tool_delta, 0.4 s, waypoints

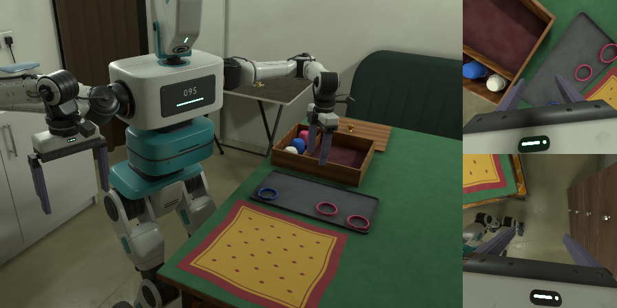R -337 538 793, 0 100 0, -74 0 -68, 128. L 308 652 1240, -1 100 0, 28 0 -96, 80. Base. Camera 766, 1 47 88, 100 -3 0

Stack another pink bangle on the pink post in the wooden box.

R500500500500500500500 L473639514499500500500 B500500500
